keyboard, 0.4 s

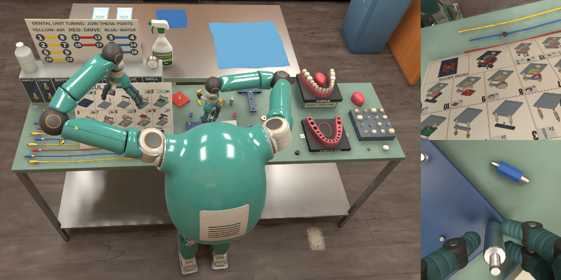R 77 1336 1097, 0 100 0, 61 0 79, 18, tips 0 -18 146, 12 17 146, -12 17 146. L -285 1081 972, 0 100 -1, -98 0 18, 126, tips 0 75 145, 12 -74 147, -12 -74 147. Base. Camera 1387, 5 81 59, 100 -6 0

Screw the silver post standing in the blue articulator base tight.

R> d2 q47 x1
